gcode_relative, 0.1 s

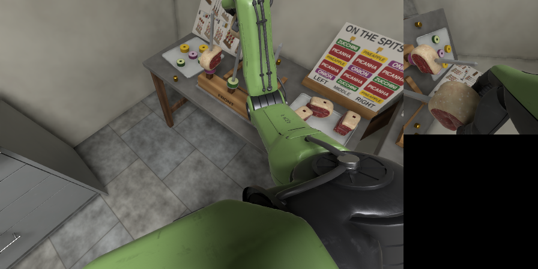R 611 -392 416, 18 -74 -65, 94 32 -11, 48, tips 15 13 124, 21 77 126, 4 77 126, -13 75 121. Base. Camera 112 -27 713, 46 -20 -87, -40 -92 0

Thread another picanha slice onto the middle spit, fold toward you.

G91 G1 X0.0 Y-0.2 Z-15.6 A0.0 B0.0 C0.0 S33.6
